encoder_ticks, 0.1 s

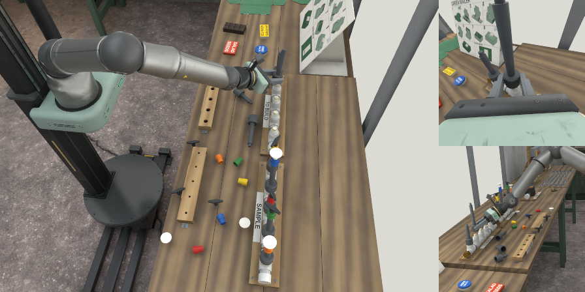R joints 31 61 47 100 -39 -16 -10, 721 155 125, 69 57 -45, 59 -80 -11, 33. Torso joints 537. Camera 700 -746 959, -13 57 -81, 99 15 -5
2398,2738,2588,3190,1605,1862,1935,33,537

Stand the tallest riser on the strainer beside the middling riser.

2390,2749,2576,3183,1566,1840,1899,1,537
